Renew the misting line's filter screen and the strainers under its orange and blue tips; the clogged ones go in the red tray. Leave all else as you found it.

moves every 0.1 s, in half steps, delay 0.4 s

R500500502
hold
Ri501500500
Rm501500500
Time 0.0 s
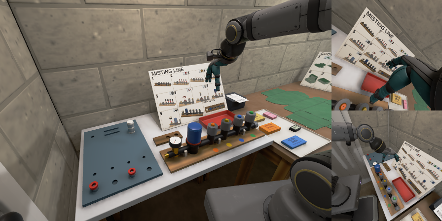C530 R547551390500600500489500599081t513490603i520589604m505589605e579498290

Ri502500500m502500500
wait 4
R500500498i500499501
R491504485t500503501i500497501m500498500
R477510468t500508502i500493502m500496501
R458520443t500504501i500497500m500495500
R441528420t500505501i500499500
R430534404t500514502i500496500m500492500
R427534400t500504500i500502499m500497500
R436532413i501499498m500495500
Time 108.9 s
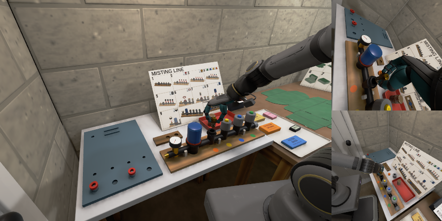C530 R547580371500600500412500548019t512524604i520554605m505557605e582498292

R558496609500522500500
R564522620500524500500
R564542620500524500500t501509498m500495498
R564556618500524500500t501511498i499495499m500494498
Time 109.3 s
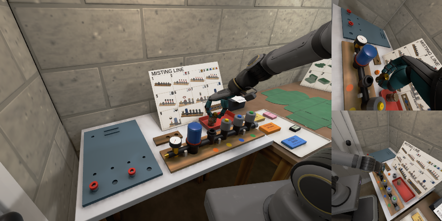C530 R549576375500600500413500550019t512524604i520554605m505557605e582498292

R563566614500524500500t502511497
R560576608502524500500
R551584594502520500500
R539588574502516500500t501511497i499494498
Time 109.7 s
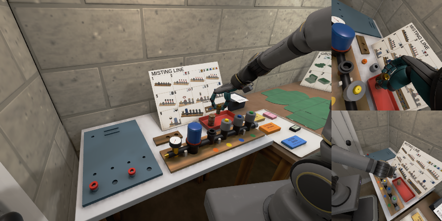C530 R559579394500600500420500560018t513524604i520554605m506556605e577499307

R525586546
R512580522
R505562507e498524531
R502544500
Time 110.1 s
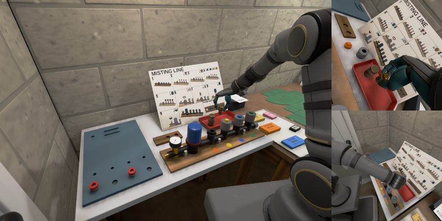C530 R568591410500600499428500570018t514525604i520555605m506556605e574506325

R500526500
R500516500t500508498i499496499m500496499
Rt500503500i500499500m500499500
Rt500499500i500501500m500501500
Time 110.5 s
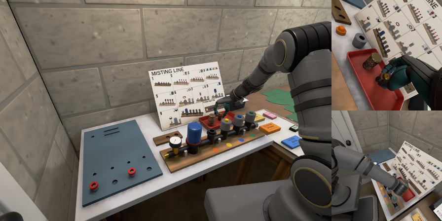C530 R570603415500600499430500572018t513525604i520554605m506556605e575512335

Rt500499500i500501500
Rt500498500i500502500m500502500
Rt500498500i500503500m500503500
Rt500494500i500506500m500506500
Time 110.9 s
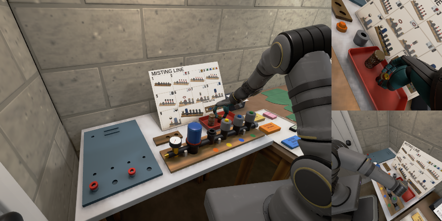C530 R570606415500600500430500572019t513524605i520555605m506556605e574514336

Rt500493500i500506500
hold
hold
hold
hold
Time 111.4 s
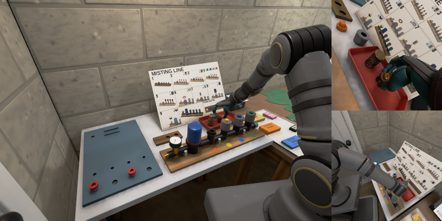C530 R570606415500600500430500572029t513519605i521560605m506561605e574514336

hold
Ri499501500
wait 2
R502478500
R500454498
R487422488
R471404475
R444402456
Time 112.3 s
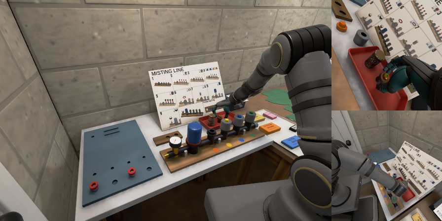C530 R570606415500600500430500572036t513515605i520564605m506563605e574514336

R424410437
R408426424
R398440416
R391454413
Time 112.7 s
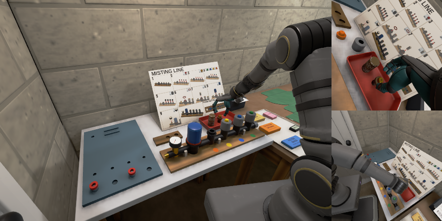C530 R568596413500600500430500572036t513515605i520564605m506564605e574510331

R389464412
R388472410
R388476410
R386482408
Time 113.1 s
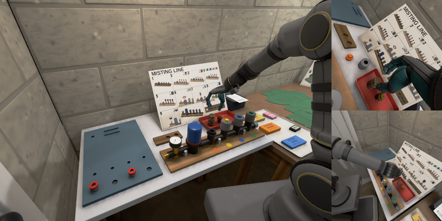C530 R555583402500600500431500572036t513515605i520564605m506564605e573502315

R386486408
R386492408
R386496408
R386500408
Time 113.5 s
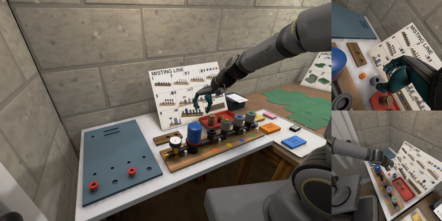C530 R537578388500600500430500572036t513515605i520564605m506564605e576498302

R384504409
R386510408
R386516408
R386524408
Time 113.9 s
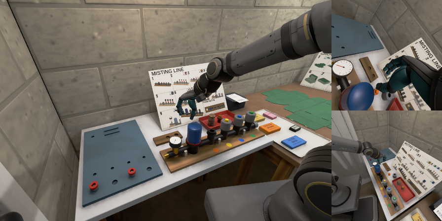C530 R519576373501600500430500572036t513515605i520564605m506564605e578498296

R386530410
R391540411
R396550417
R408562426
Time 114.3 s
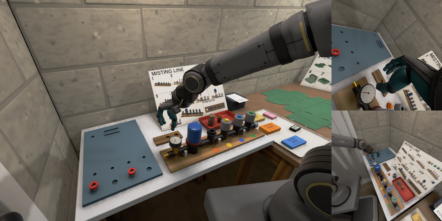C530 R500578358501600500430500572036t513515605i520564605m506564605e575498295

R425572439
R451566461
R473554477
R490534492
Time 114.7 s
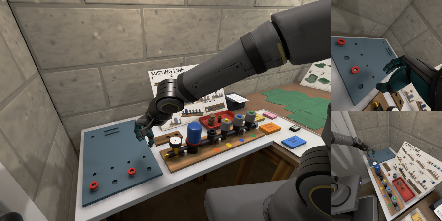C530 R482584343501600500430501572036t513515605i520564605m506564605e567499300

R497520496
R500510500
R500506502
hold
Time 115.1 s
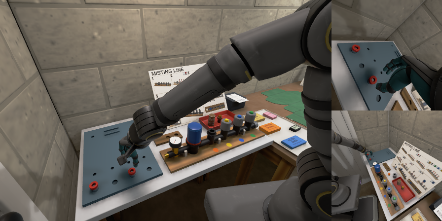C530 R472594335501600500430500572036t513515605i520564605m506564605e556503305

hold
hold
hold
hold
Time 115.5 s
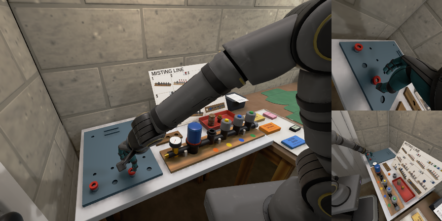C530 R472597334500600500430500572036t513515605i520564605m506564605e554504305

R504498501
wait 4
R502512502
R502524502
R502536500e479510496
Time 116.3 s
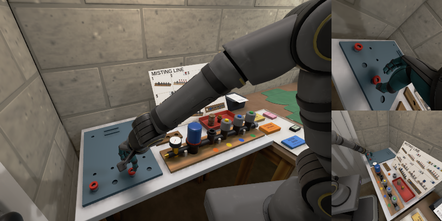C530 R472597334500600500430500572036t513515605i520564605m506564605e554503305

R502536500
R502530500
R502520502t500503500i500498500m500497500
R502512502t500509500i500492500m500491500
R502508502t500507500i500493500m500494500
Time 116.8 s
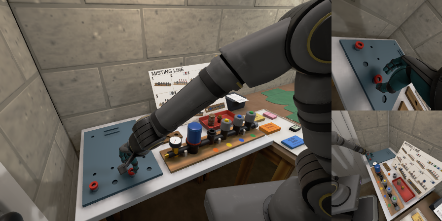C530 R472600334500600500430500572036t513515605i520564605m506564605e552504305

Rt500505499i500498500m500498499
Rt499501500i500499500m500498500
Rt499504500i500495500m500495500
Ri500495500m500496500
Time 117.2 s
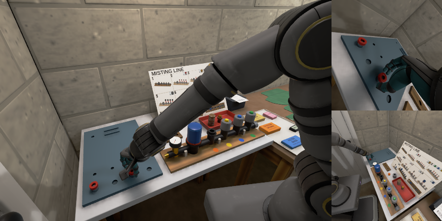C530 R472605334500600500430500572030t513518605i520561605m506560605e550506305

Rt500499500i500495500m500501500
Rt501504499i500499500m500498499
R502488502t501509497i500498499m499496498
R502470502t501507498i500500499m499497499
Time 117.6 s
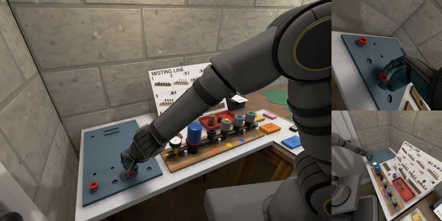C530 R472605334500600500430500572022t513522604i520557605m506556605e549506305

R516446509t500507499i500497499m500496499
R538424519t500507499i499496499m500495499
R565412532t500508499i499495499
R588410542t501509498
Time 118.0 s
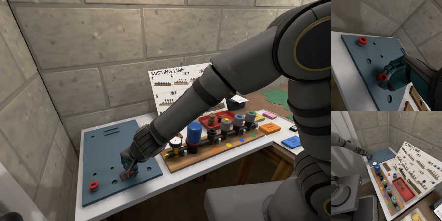C530 R472605334500600500430500572020t513523604i520555606m506556605e550506305

R601418547500500500500t501510497m500495498
R608424552t501511497i499495499m500494498
R610430554t501512496i499494498
R615434555
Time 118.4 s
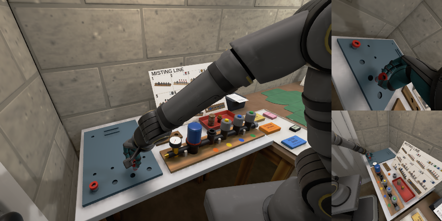C530 R476595337500600500431500572019t513524605i520555605m505555605e558502303

R617440556
R619444556
R619450558
R622456560
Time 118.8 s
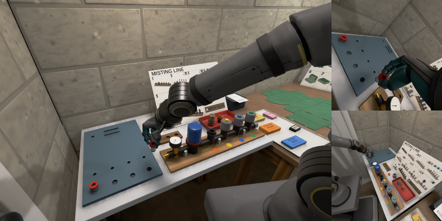C530 R493582345500600500431499572018t513524604i520555605m505555605e574498295

R624466561e560512484
R627476563
R626496561
R624518559
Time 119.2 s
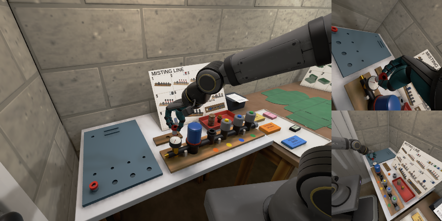C530 R511573353499600500431499572018t513524604i520555605m505555605e586498287

R608542552
R583562541
R552568528
R529560515
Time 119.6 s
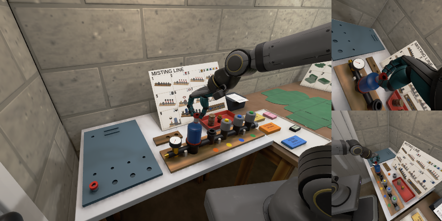C530 R531568363499600500430499572018t513524604i520555605m505555605e595500285

R514542507
R505526503t500510498i499495499
R502514502t500508498i499496499m500495498
R500508502
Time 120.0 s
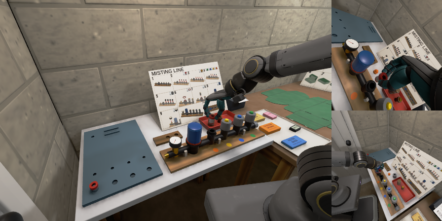C530 R546576370499600500430500572018t513524604i520555605m505555605e598501288

hold
hold
hold
hold
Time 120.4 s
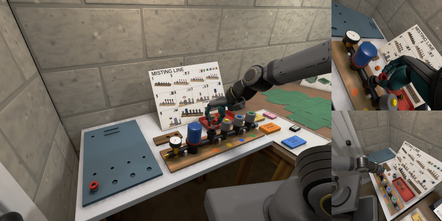C530 R547582371500600500430500572018t513524604i520555605m505555605e597500291

hold
hold
R500500500
hold
hold
R500500502
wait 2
R500512502
R500524502
R500534502
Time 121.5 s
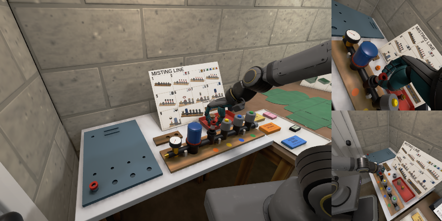C530 R547583371500600500430500572018t513524604i520555605m505555605e597500291

R500538502
R502534500
R500528500
R500520500
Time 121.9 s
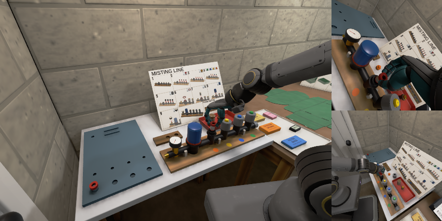C530 R547585371500600500430500572018t513524604i520555605m505555605e596500292

R500514500t500507499i500497500m500497499
Rt500502500i500499500m500499500
Rt500499500i500501500m500501500
Ri500502500m500502501
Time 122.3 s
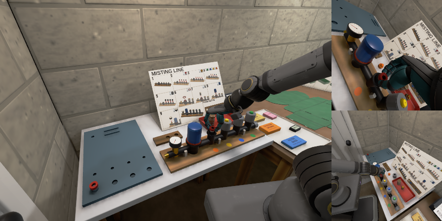C530 R547590371500600500430500572018t513524604i520555605m505555605e596500295

Rt500499500i500502500m500503501
Rt500498500i500503500m500504501
Rt500494500i500506500m500508501
Rt500493500i500506500m500511501
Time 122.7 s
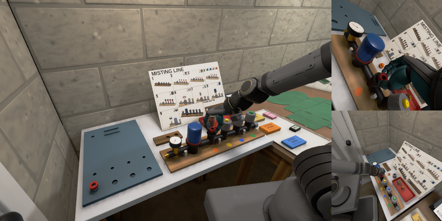C530 R547591371500600500430499572020t512522605i520555605m505555605e595500296

Rm500511501
Rm500506501
Ri500501500m500500501
Rm500498500
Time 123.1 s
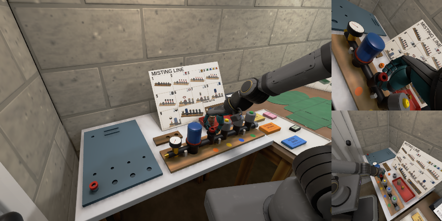C530 R547591371500600500430499572027t512519605i520560605m505557604e595500296

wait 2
R500480502m500499500
R504460507t500502500i500499500
R519442533t500501500m500499500
R532440559t500502500i500498500m500498500
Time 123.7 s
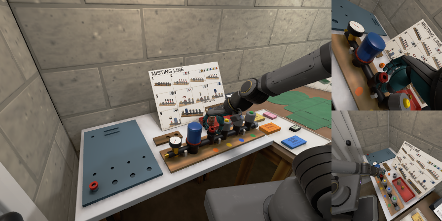C530 R547591371500600500430500572037t512515605i520563605m505564605e595500296

R541458573t501505499i500498499m500497499
R539478574t500501500i500499500m500499500
R538494570
R538498570t500501500e480502553
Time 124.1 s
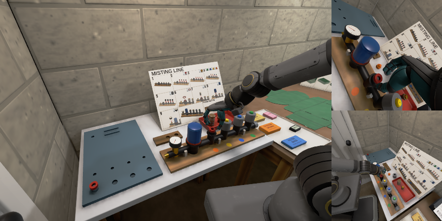C530 R548585373500600500430500572035t512515605i520563605m505563605e596500294

R542504577t500506499i500498499m500497499e521514565
R545514585t500501500i500499500m500499500
R551530594t500501500i500499500m500499500
R555542603t500504499i500498500m500498500
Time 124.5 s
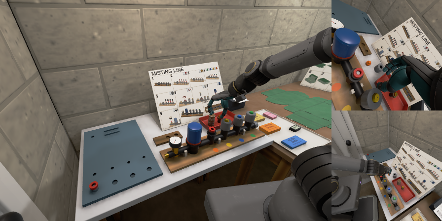C530 R554582385500600499430500572032t513517605i520561605m505562605e591499300

R555552601t500501500i500501500m500499500
R551558592t500504500i500498500m500498500
R540558570t500498500i500499500
R527548546t500498500i500499500
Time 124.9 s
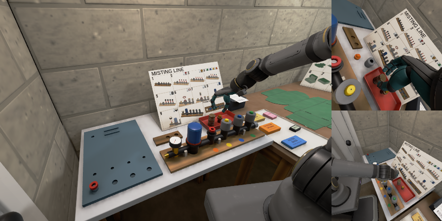C530 R561583399499600500430499572028t513520604i520560605m505561605e597502311

R515534526
R506522511
R501512506
R500506502
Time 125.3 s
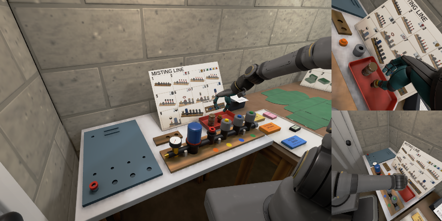C530 R569592413500600499430500572024t513522604i520559605m505559605e605512326

hold
hold
R502516500
R502530500
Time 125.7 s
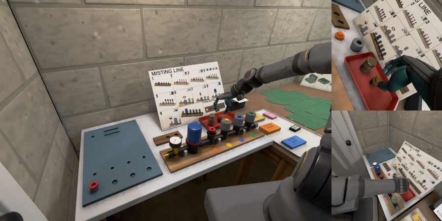C530 R570596415500600500430500572026t513520604i520559605m505558605e606516329

R502538500
R502534500t500502500i500498500m500498500
R500524500t500507500i500492500m500495500
R500514500t500509500i500491500
Rt500503500i500495500m500495500
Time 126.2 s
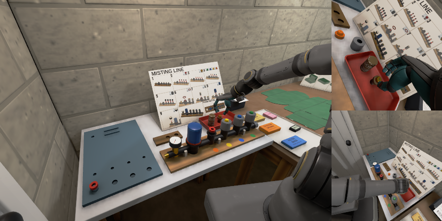C530 R570598415500600500430500572026t513520604i520559605m505558605e607517330

Rt500503500i500496500m500495500
Rt500499500i500499500m500499500
Rt501504499i499498499m500499499
Rt501507498i499498499m500498498
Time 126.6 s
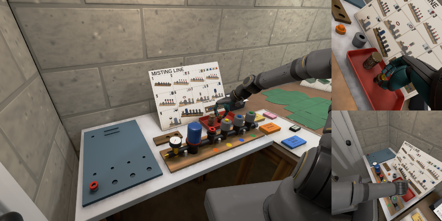C530 R570603415500600500430500572016t513525604i520553605m505555605e608519332

hold
Ri500497500m500496499
R500496502t500506499i500496499
R500488500
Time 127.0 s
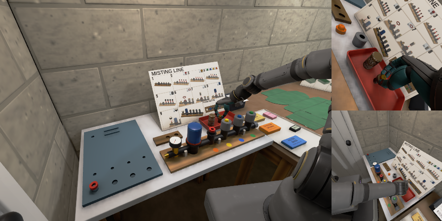C530 R570603415500600500430500572013t513526604i520550605m505553605e608519332

R500478500t500507498m500496498
R500468500t501508498i499496499m500496499
R500470500i499495499m500496499
R502478502
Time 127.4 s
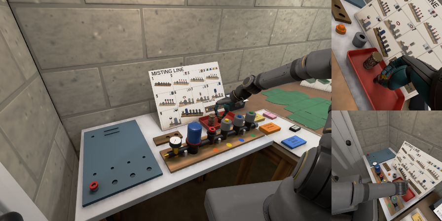C530 R570603415500600500430500572011t513528604i520550605m505553605e608519332

Re489492498
R500496500t501509497
hold
Ri499495498
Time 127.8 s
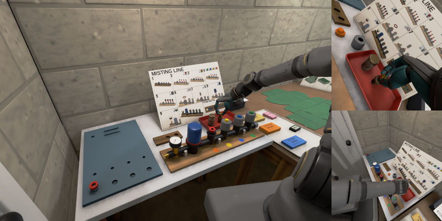C530 R570599415500600500430500572009t512528604i520549605m506551605e607517330

hold
R500498498m499496498
R493486487
R484472469
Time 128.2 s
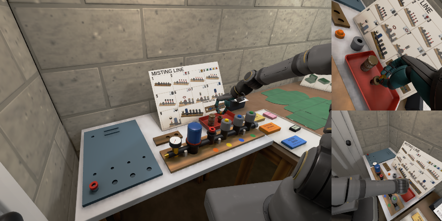C530 R570598415500600500430500572009t512529604i520549605m506551605e606516330

R468454439
R454444413
R442440393
R439444386
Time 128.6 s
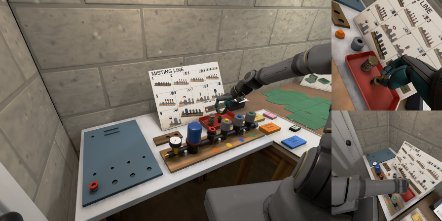C530 R570597414500600500430500572009t512529604i520549605m505551605e606515329

R447458398e423446401
R457472417
R464482434
R468486441
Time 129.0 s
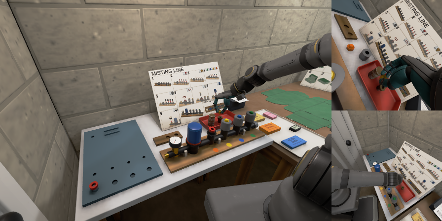C530 R564589403500600501431499572008t512529604i520549605m505551605e602507318

R466488431
R459488418
R460492420
R467502437
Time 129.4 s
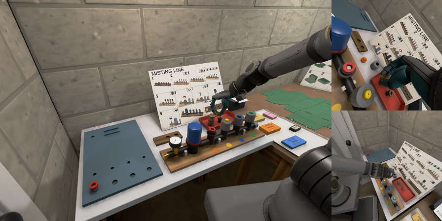C530 R556583388500600501431499572008t512529604i520549605m505551605e590499303

R478510462
R488514482
hold
R498506498
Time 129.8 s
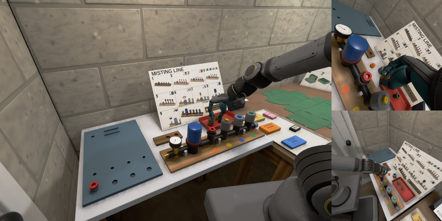C530 R550581376500600500431500572008t512529604i520549605m505551605e594499293

R500504500
hold
hold
hold
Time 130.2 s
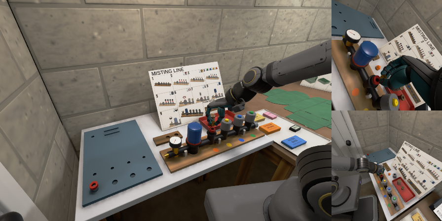C530 R547583371500600500431500572008t512529604i520548605m505551605e596500291

R500512500
R500522500
R502526500
R502522502
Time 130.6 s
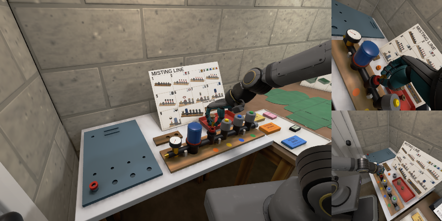C530 R547584371500600500430500572008t512529604i520548605m505551605e596500291

R502516502
Rt501507498m500497499
R500508500t500502500i500499500m500499500
Rt500499500i500501500m500499500
